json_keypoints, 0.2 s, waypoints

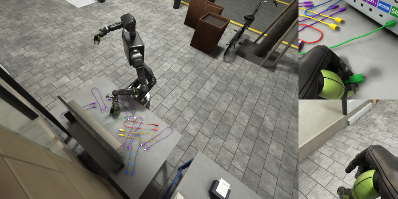R 395 -450 184, 40 46 -79, 75 -67 -1, 18, tips 15 23 125, 15 69 125, 6 44 74, -10 40 66, -21 39 60. L 409 550 15, 56 19 -81, 31 -95 0, 6, tips 16 -32 125, 15 -61 126, 6 -44 74, -10 -40 66, -21 -39 59. Base. Camera 359 1301 1310, -25 -51 -82, -94 33 8
{"right": {"points": [347.4, -504.5, 279.3, 381.1, -436.9, 184.1, 409.6, -462.3, 183.8], "thumb": [14.9, 23.3, 124.7], "index": [15.4, 69.2, 125.1], "middle": [6.2, 43.6, 74.0], "ring": [-10.1, 40.2, 65.9], "little": [-21.4, 39.1, 59.7]}, "left": {"points": [342.2, 527.8, 111.4, 413.4, 537.8, 14.5, 405.4, 562.2, 14.5], "thumb": [16.3, -31.6, 125.0], "index": [15.3, -61.0, 126.0], "middle": [6.2, -43.5, 74.1], "ring": [-9.9, -40.4, 65.7], "little": [-21.5, -39.4, 59.5]}, "base": [0.0, 0.0, 0.000]}

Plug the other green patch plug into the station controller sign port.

{"right": {"points": [347.4, -504.1, 279.6, 381.2, -436.6, 184.3, 409.6, -461.9, 184.0], "thumb": [15.2, 23.3, 123.8], "index": [15.2, 69.5, 125.1], "middle": [5.9, 43.7, 73.2], "little": [-20.8, 38.6, 59.5]}, "left": {"points": [342.3, 528.4, 110.4, 412.5, 541.2, 13.4, 406.3, 560.2, 13.5], "thumb": [15.8, -38.6, 123.0], "index": [16.9, -52.7, 123.8], "middle": [6.1, -43.2, 74.0], "ring": [-9.9, -40.4, 65.8], "little": [-21.3, -39.4, 59.5]}, "base": [0.2, 0.1, 0.000]}
